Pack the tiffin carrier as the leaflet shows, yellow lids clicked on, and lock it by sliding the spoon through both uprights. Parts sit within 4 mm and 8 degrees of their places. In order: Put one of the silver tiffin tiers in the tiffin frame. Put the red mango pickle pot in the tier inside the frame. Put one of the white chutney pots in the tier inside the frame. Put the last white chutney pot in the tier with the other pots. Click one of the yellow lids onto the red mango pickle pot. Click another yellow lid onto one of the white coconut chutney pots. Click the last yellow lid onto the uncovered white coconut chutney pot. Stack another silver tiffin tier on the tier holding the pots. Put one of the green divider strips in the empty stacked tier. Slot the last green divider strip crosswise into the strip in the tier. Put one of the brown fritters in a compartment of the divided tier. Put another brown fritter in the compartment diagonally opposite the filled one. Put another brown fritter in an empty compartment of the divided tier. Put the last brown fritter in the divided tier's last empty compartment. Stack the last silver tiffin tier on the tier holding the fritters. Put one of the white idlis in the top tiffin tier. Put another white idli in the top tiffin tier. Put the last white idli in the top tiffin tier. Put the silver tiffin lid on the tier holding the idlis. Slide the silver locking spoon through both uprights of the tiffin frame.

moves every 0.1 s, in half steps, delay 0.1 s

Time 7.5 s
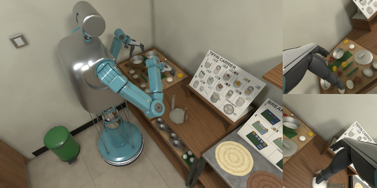C548 R522724484500600500586500551096t515488623i521606624m504606625e500704404 L472716550500600500414500449096t515512623i521394624m504394625e409725528

hold
B500498496
B499494486
B497489473
B496483459
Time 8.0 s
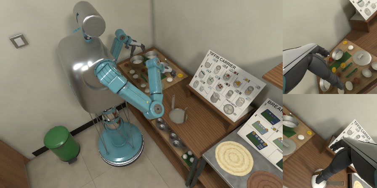C548 R523724479500600500588500548096t515488623i521606624m504606625e499704401 L475716547500600500412500452096t515512623i521394624m504394625e411725527

B495478448
B494474439
B493472432
B493470428
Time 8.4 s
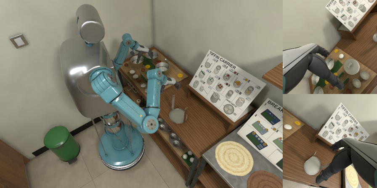C548 R526724450500600500594500533096t515488623i521606624m504606625e490704379 L489716524500600500405500467096t515512623i521394624m504394625e422725517

B493470427
B493470429
B493472433
B494475440
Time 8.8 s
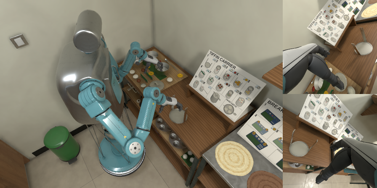C548 R522724411500600500599500511096t515488623i521606624m504606625e471704350 L503716492500600500401500489096t515512623i521394624m504394625e436725499

B495479449
B496484460
B497489472
B499494486
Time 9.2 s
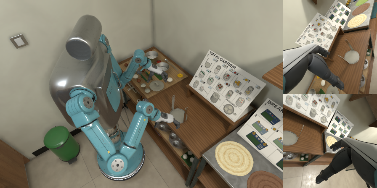C548 R515724386500600500600500497096t515488623i521606624m504606625e454704332 L507716469500600500400500504096t515512623i521394624m504394625e443725485

hold
hold
hold
hold
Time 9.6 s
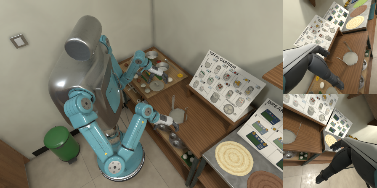C548 R514724384500600500600500495096t515488623i521606624m504606625e451704329 L508716467500600500400500505096t515512623i521394624m504394625e444725483

hold
hold
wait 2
Lt500504499i500495498m500498499
Lt497512494i500486493m500491495
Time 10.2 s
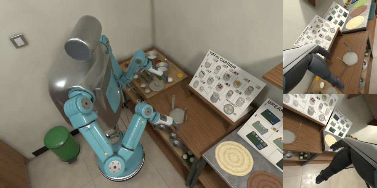C548 R514724384500600500600500495096t515488623i521606624m504606625e451704329 L508716467500600500400500505096t515512623i521394624m504394625e444725483

Lt501519489i500484490m500485491
Lt503519486i500481485m500484488
Lt501513489m500485488
Lt500506494m500490492
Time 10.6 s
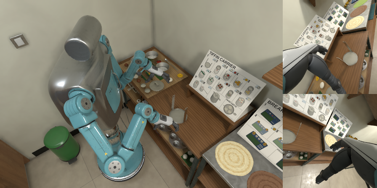C548 R514724384500600500600500495096t515488623i521606624m504606625e451704329 L508716467500600500400500505096t516530613i521378615m504380616e444725483

Lt497502497
Lt499501499
R500496497 L500500506t500500499i500501501m500501500
R498482489 L499500525500496500500t501497502i500503502m500502501e500502521
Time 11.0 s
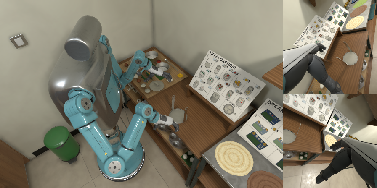C548 R514724384500600500600500495096t515488623i521606624m504606625e451704329 L508716467500600500400500505096t514536607i521370607m504370609e444725483

R494462476 L497502551500494500500t500498501i500502501e497504530
R491440463 L497504578500490500500t500497503i500503502e490506528
R490426455 L496504597500488500500t500494504i500505503m500502501e488506529
R489420448 L495504606500486500500t500492506i500506504m500503502e490504543
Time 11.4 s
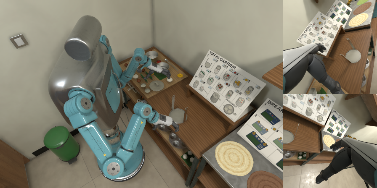C548 R513716379500600500600500495096t515488623i521606624m504606625e451701326 L507717477500600500400500501096t515534608i521373609m504372609e443726488

R490416447e506430449 L496504607500486500500t500502498i500498498m500499500e491502577
R489416448e498404435 L495504609500486500500i500495497e485498607
R488416447e490400437 L495504609500486500500t500505496e478492611
R488416447e483416454 L495502609500486500500t500502499e477490582
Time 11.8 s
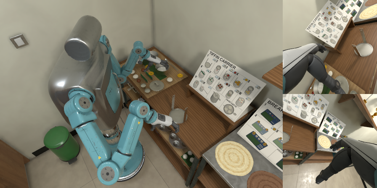C548 R511699368500600500600500495096t515488623i521606624m504606625e452686315 L506718500500600499400500491096t515532609i521374609m504372610e440726503

R490416447e480424462 L495502609500486500500
R490420450e479436470 L495504609500486500500
R490426453e481448479 L496504607500486500500
R492442464e483456483 L495504609500484500500
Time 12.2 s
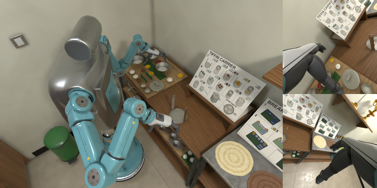C548 R508681357500600500600500495096t515488623i521606624m504606625e447670307 L505718523500600498402500481096t515534608i521372609m504371610e436724517

R494462476e484468488 L495504609500484500500
R498482489 L495504609500486500500
L495504609501486499500
L495504609501486499500
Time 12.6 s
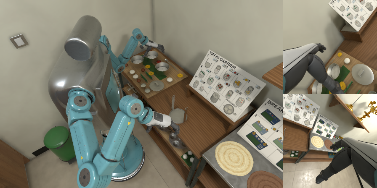C548 R507672351500600500600500495096t515488623i521606624m504606625e444663304 L504719547500600497405499470096t515534608i521372609m504371610e435721524

L496504607500486500500
R500500500 L495504606500486500500
L494504607503486500500
L495504609503486500500
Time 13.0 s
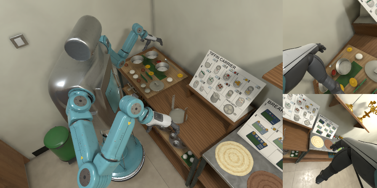C548 R507672352500600500600500495096t515488623i521606624m504606625e445663304 L503720570501600497408499461096t515534608i521372609m504371610e435717533

L495504609500486500500
L496504607500486500500
L496502607501486499500
L495502609503486500500
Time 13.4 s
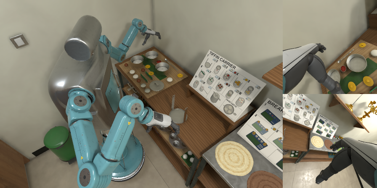C548 R507672352500600500600500495096t515488623i521606624m504606625e445663304 L502721593501600496412499452096t515534608i521372609m504371610e437710542

L495504609503486500500
L497504605503486500500
L497504596501486499500
L498504576503488500500
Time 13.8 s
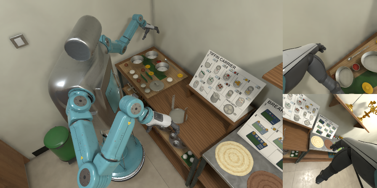C548 R507672352500600500600500495096t515488623i521606624m504606625e445663304 L501721616501600496418499443096t515534608i521372609m504371610e441698552

L498502552503492500500
L499500525
L500500508
hold
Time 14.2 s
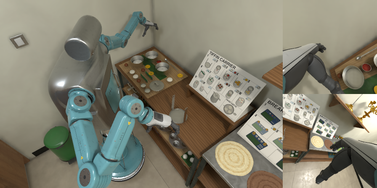C548 R507672352500600500600500495096t515488623i521606624m504606625e445663304 L501722628502600496421499438096t515534608i521372609m504371610e443689557

hold
L501502499
R500506500e503508500 L500508500e504508499
R501518499e503520500 L500518500e503518500
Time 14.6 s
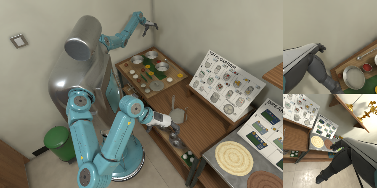C548 R507672352500600500600500495096t515488623i521606624m504606625e445663304 L501722628502600497421500438096t515534608i521372609m504371610e443689557

R501530499e506532500 L501530499499500501500e501530501
R501538499e507542499 L501538499e500540503
R500548500e504546499 L500548500e499548501
R500556500e500548497 L500554500e499550499
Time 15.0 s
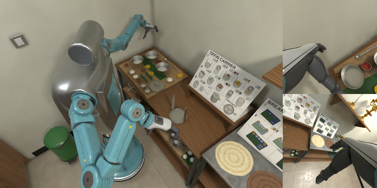C548 R507679351500600500600500495096t515488623i521606624m504606625e445670304 L501729628501600497421499438096t515534608i521372609m504371610e444695557

R500554500e500546497 L500552500e500548497
R501546501e503542497 L500546500e501546499
R501542501e506540498 L500544500e500546500
R501542499e506542498 L500544500e500546500
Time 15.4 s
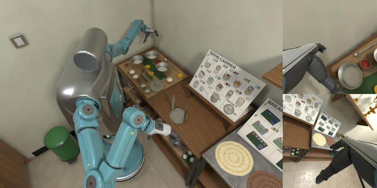C548 R507689351500600500600500495096t515488623i521606624m504606625e445680303 L501739628501600497421499438096t515534608i521372609m504371610e444706557

R501544499e503542497 L500544500e503546500
R500542500e506540498 L500540500e503544500
R500542500501500501500e504540496 L500540500e501544501
R500542500e504540496 L500542500e501546501
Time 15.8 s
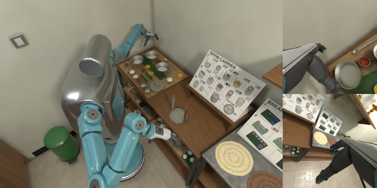C548 R507699351500600500600500495096t515488623i521606624m504606625e446689303 L501749628501600497421499438096t515534608i521372609m504371610e444716557

R500544500e504540496 L500544500501500501500e503546500
R500542500e504540496 L500542500e503546500
R500540500e504538496 L500540500e503544500
R500538500e506536498 L500538500e503544500
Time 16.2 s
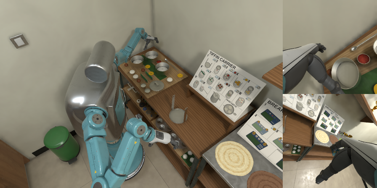C548 R507709351499600501600501495096t515488623i521606624m504606625e447697302 L501759628501600497421499438096t515534608i521372609m504371610e445726557

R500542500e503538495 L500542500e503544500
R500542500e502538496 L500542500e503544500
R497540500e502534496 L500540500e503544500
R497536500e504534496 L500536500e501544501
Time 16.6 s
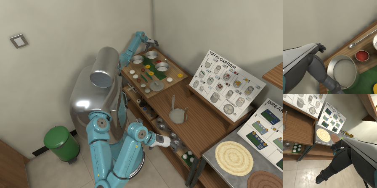C548 R507717352499600500600501495096t515488623i521606624m504606625e447705301 L501767628501600497421499438096t515534608i521372609m504371610e445735557

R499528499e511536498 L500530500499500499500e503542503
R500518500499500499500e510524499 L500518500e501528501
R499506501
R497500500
